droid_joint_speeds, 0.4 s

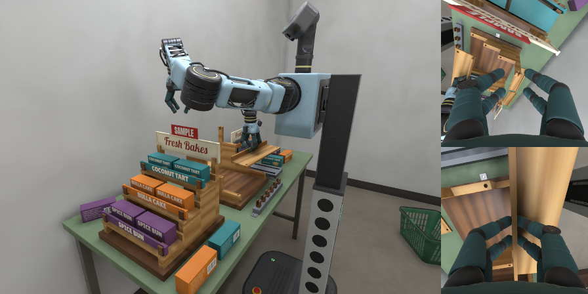R joints 86 21 -100 127 84 -83 -64, 267 -15 184, -5 -1 -100, -98 17 5, 1, tips 19 -9 129, 19 8 130, -19 9 129, -19 -9 129. L joints 104 70 -78 106 109 -100 -117, 443 282 407, 9 -23 -97, 93 37 0, 30, tips 19 23 131, 19 -23 131, -19 -23 131, -19 23 131. Torso joints 762. Base. Camera -166 949 532, 51 -80 -31, -84 -54 0

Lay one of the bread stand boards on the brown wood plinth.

[-0.31, -0.43, -0.24, -0.74, -0.24, 0.25, -0.45, 1.00, 0.000, 0.000, 0.003, 0.000, -0.002, -0.004, 0.000, -0.003, -0.003, 0.000, 0.000, 0.000, 0.00, -0.01, 0.00, 0.00, 0.00, 0.00, 0.01, 0.73, 0.000, 0.000, 0.000, 0.000, 0.000, 0.000, 0.000, 0.000, 0.000, 0.000, 0.000, 0.000, 0.000, 0.000, 0.000, 0.000]
